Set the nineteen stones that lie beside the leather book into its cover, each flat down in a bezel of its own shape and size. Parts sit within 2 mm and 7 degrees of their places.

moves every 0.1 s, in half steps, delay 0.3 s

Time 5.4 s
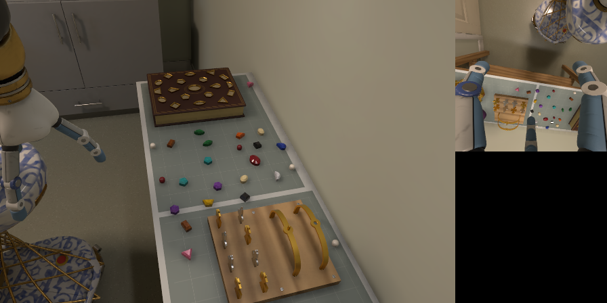C546 R439603335499600500509500600142t500418647i571541647m429541647e364535366

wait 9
R502500500
R508498506t500506500i495497500m505497500
R518496512500502500500t500512500i490494500m510494500
R536496522500506500500t500511500i490494500m510494500
R552496530500508500500t500509499i491495499m509495499
R566500538500510500500t500506500i491495500m509495500
R572502542500512500500t500505500i490495500m510495500
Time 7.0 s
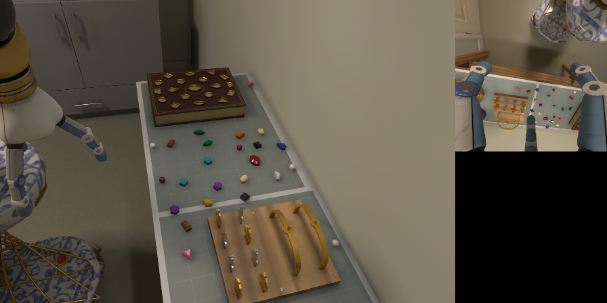C546 R440603336499600500509500600135t500424647i565538647m435538647e365535367

R570506544500514498500t500506500i490494500m510494500
R566508542500514498500t500507500i490494500m510494500
R562512538502512498500t500508500i490494500m510494500
R560514536502510498500t500508500i490494500m510494500
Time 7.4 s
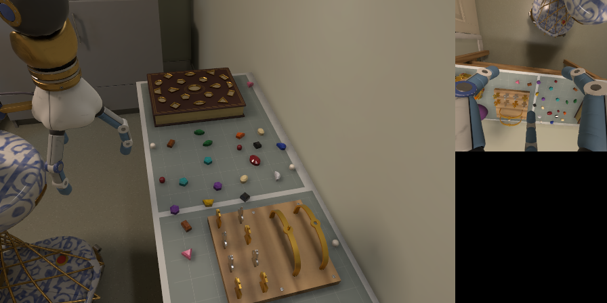C546 R454603343499600499517501599110t500435647i554531647m446531647e377538370

R556516534500510498500t500508500i490494500m510494500
R554520534500510498500t500508500i490494500m510494500
R554524532500510498500t500509500i489494500m511494500
R552528530500512500500t500510500i489494500m511494500
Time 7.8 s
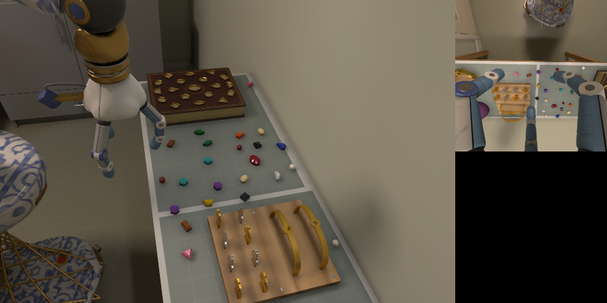C546 R467605352499600500526501597085t500444647i542524647m458524647e389542373

R550532528500512500500t500512500i495497500m505497500
R548534528502510498500t500512500i495497500m505497500
R544536526502508498500t500512500
R540540524500510498500t500504499i493496498m507496498
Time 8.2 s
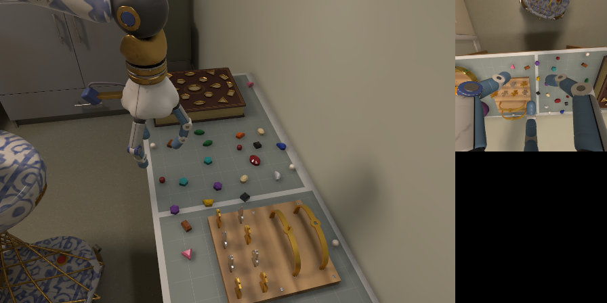C546 R479610359499600499534501594059t500455647i529517647m471517647e400548376

R538546524500510498500t500513496i481489492m519489492
R536548522500510498500t500504500i501500500m499500500e532532516
R532550518500510498500t500508498i494496497m506496497e530532516
R528550516500510498500t500497502i510506504m490506504e526528512
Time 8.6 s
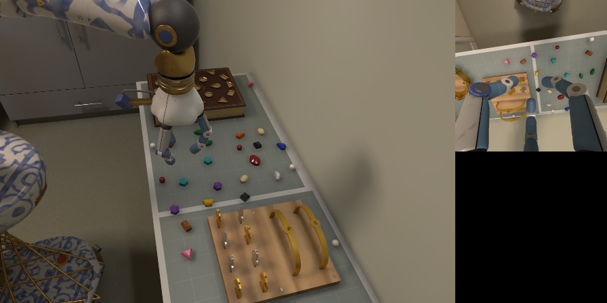C546 R489618364499600500541501591042t500468647i524514647m476514647e409555378

R524552514500510500500
R524556514500510498500
R524564514500512498500
R520570512500512498500
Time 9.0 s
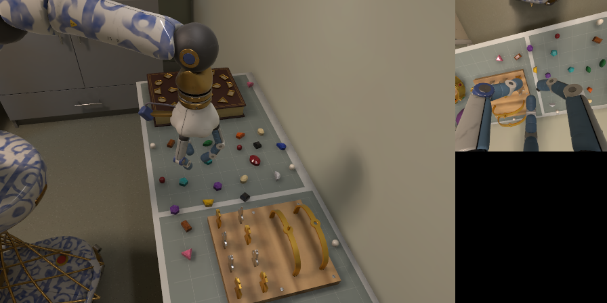C546 R495628368499600499547501588027t500475645i517510644m483510644e416562381

R516574510500512500500
R512576508502512500500
R510576506502512498500
R508576504500512498500
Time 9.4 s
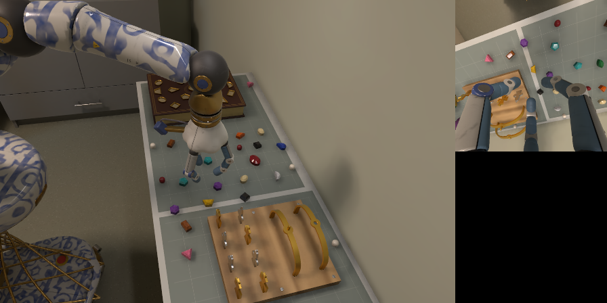C546 R501643371500600499555501584040t500472647i524514647m476514647e421569383

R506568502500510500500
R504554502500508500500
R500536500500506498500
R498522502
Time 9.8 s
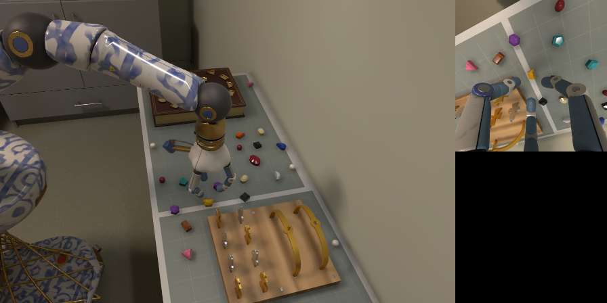C546 R503659373500600500562500578040t500472647i524514647m476514647e425575384

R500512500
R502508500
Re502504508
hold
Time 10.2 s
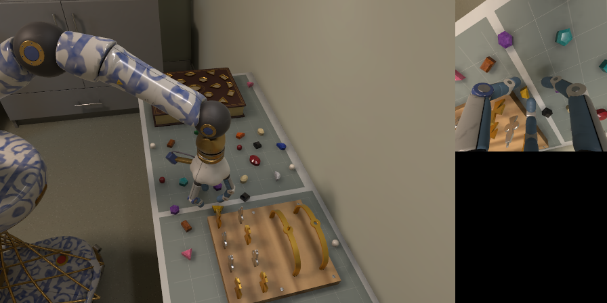C546 R503668373500600500565500576040t500472647i524514647m476514647e427579385

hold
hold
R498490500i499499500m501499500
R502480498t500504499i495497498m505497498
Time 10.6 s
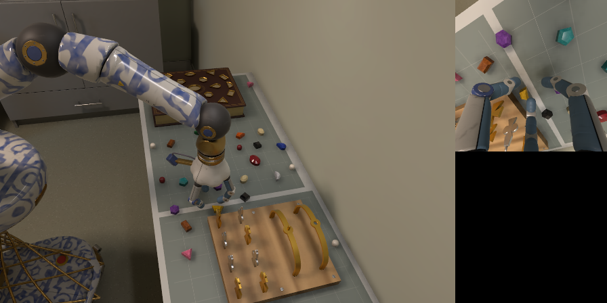C546 R504669373500600500565500576040t500472647i524514647m476514647e428580386

R514482490496502500500t500502500i499499500m501499500
R526492484492504498500t500501500
R526502486492504498500
R518506488496504498500
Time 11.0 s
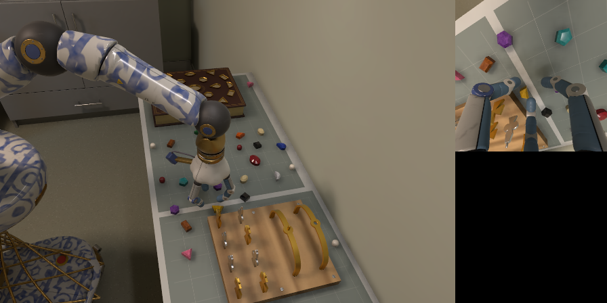C546 R504667373500600500565500576038t500472646i523513647m477513647e427579385

R510508492498502500500
R504506496
hold
R500502500
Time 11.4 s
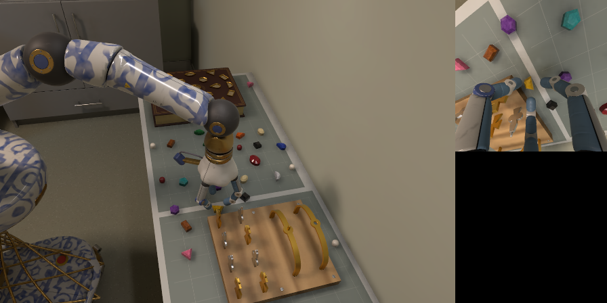C546 R508667370501600495567503574037t500474646i523513647m477513647e430584384

R500500500
hold
hold
hold
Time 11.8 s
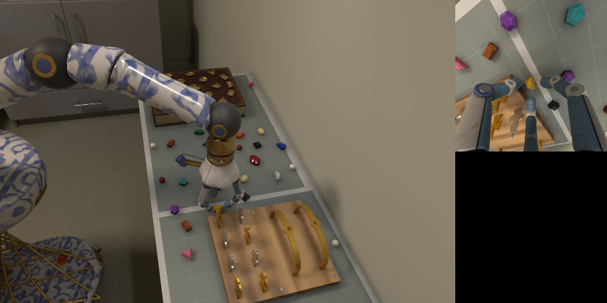C546 R509668369500600495568504574037t500474646i523513647m477513647e431585384

R500508500
R500516500
R500522500
R500522500
R500516500
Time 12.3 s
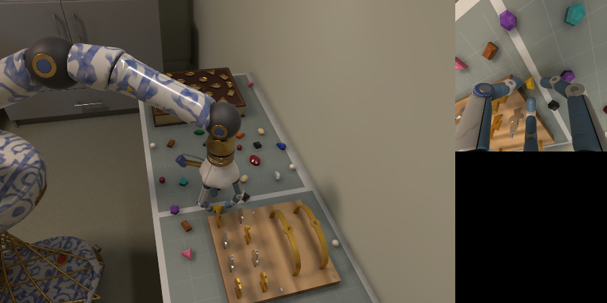C546 R509669369501600495568504574037t500474646i523513647m477513647e431585384

R500510500
hold
R500500500
hold
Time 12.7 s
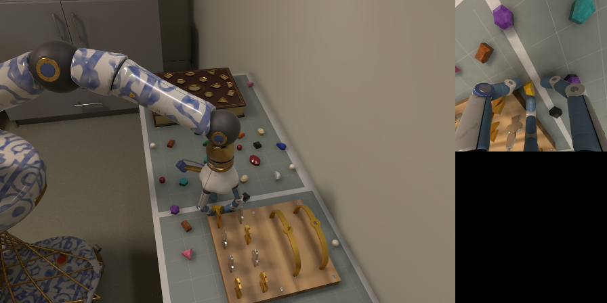C546 R509673369500600495568504574037t500474646i523513647m477513647e431587384

hold
Rt500505500i495498500m505497500
hold
Ri495497500m505497500
Rt500505500i495497500m505497500
Ri495497500m505497500
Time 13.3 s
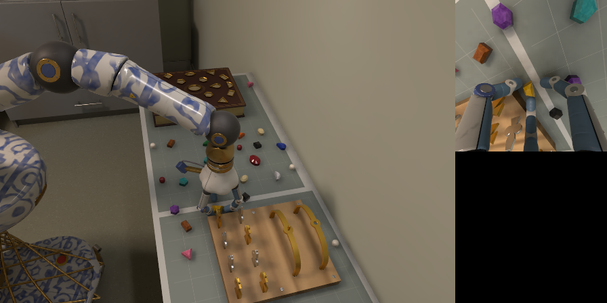C546 R509674369501600495568504574033t500476646i521512647m479512647e432587384

Rt500505500i495497500m505497500
Rt500505500i495497500m505497500
Rt500499500i495497500m501500499
Rt500499500i497498500
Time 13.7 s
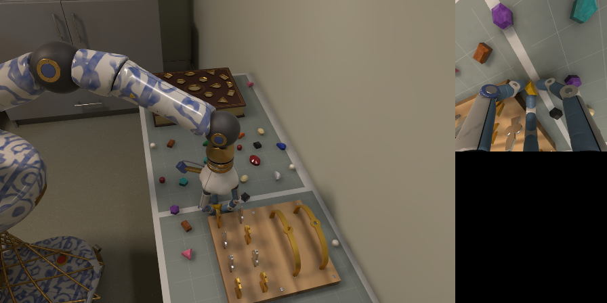C546 R509674369501600495568504574020t500481647i515509647m484509647e432587384

Rt500505498i495497497m506496497
Rt500508497i495497496m509495496
Rt500506498i496498497m507495497
hold
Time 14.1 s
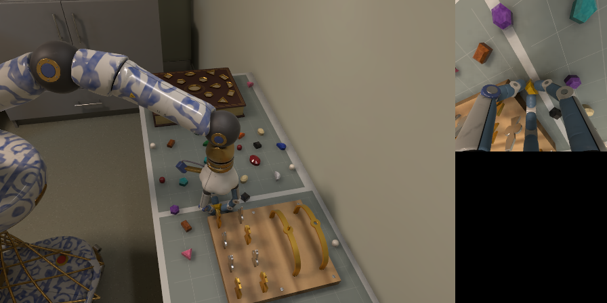C546 R509673369501600495568504574017t500481647i512507648m485509647e431587384

R500496500
R500482500500502500500
R496468506500504500500
R490458520500510500500
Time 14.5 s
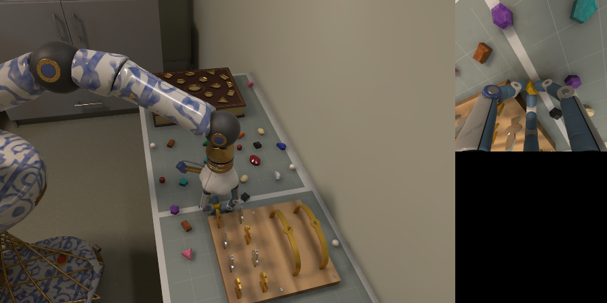C546 R509674369500600495568504574015t500483647i512507647m486509647e432587384

R482456536500520500500
R470460556500530500500
R463464574500536500500
R455470594500542500500t500506498i494497497m506494497e458468564
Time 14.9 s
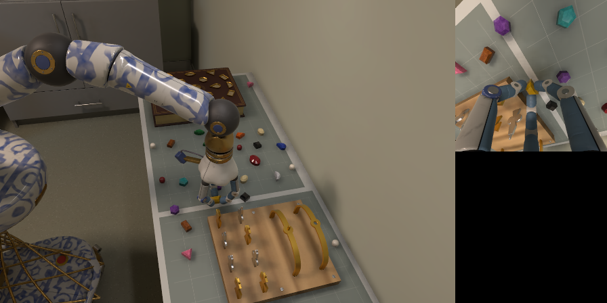C546 R508667372501600495572503570015t500483647i512507647m486509647e430584385

R447476608500546502500m507493497
R443480614500550502500t500507497m507493496
R443484614500550502500i494497497
R443490616502550502500
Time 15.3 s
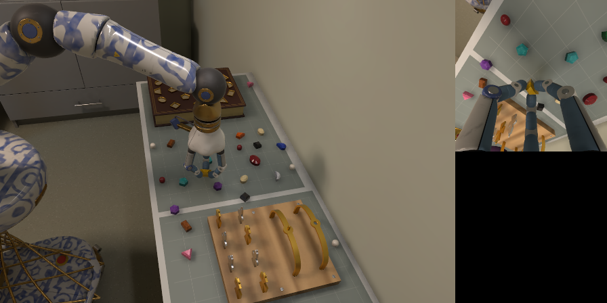C546 R499660390500600495589503546015t500483647i512507646m486508647e422576396

R443494616502550502500
R443494616500552500500e454500560
R443494616500552500500e454506560
R443498616500550502500e456512554
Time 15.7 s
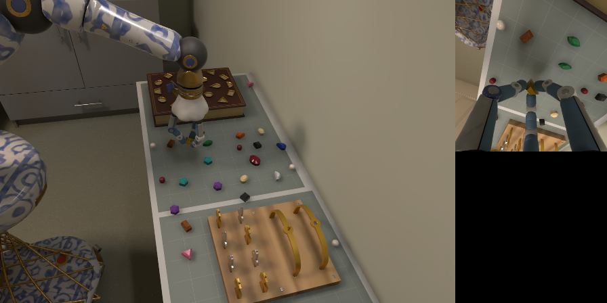C546 R487657415498600495599503511015t500483647i512507646m486508647e412571409

R443500614502550502500
R443500616502550500500
R443500614500550500500
R445502608500548502500
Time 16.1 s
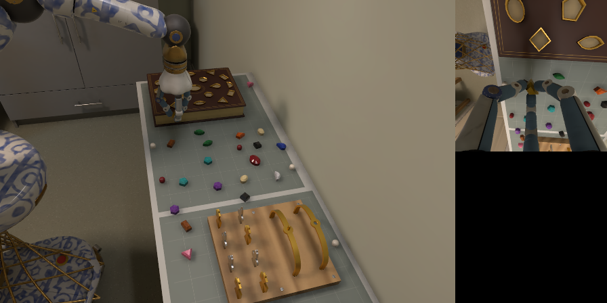C546 R475656440496600496596503473015t500483647i512507646m486508647e402572422

R451504598502544502500
R463502576502532500500
R476502550502518500500
R488506526
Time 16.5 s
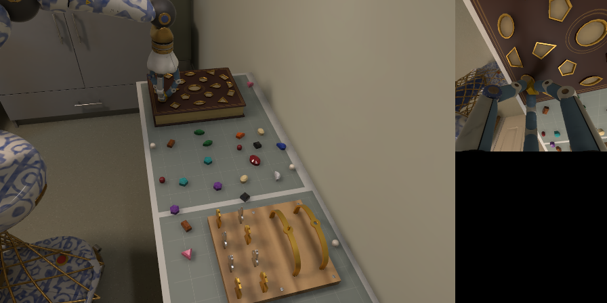C546 R463656464495600497581502441015t500483647i512507646m486508647e394576431

R496508508500502500500
hold
hold
hold
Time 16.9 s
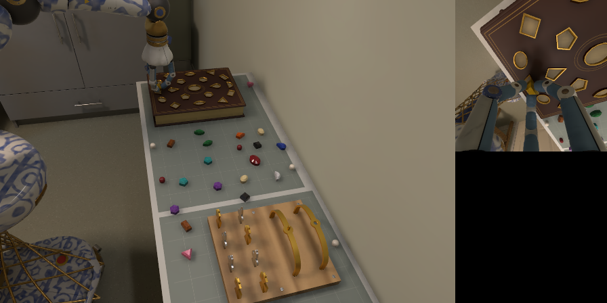C546 R459657473495600498573503431015t500483647i512507646m486508647e392580435

R498502500
R496502500
R496504498
R496504498
R496504498
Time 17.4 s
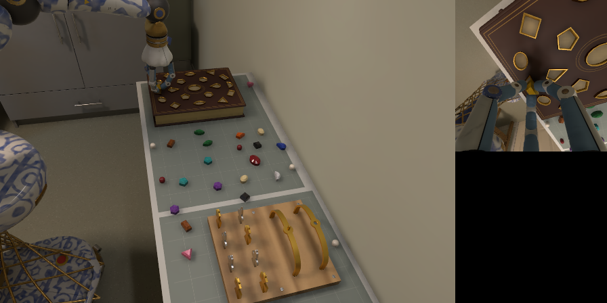C546 R458658473495600498573502431015t500483647i512507646m486508647e392580435

R498506500
R500506500
R500506500
R500506498
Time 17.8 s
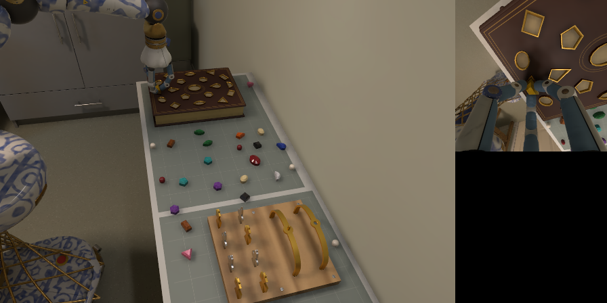C546 R457659473495600498573502431015t500483647i512507646m486508647e391580435

hold
hold
hold
R500504500t500504498i498499499m503496498
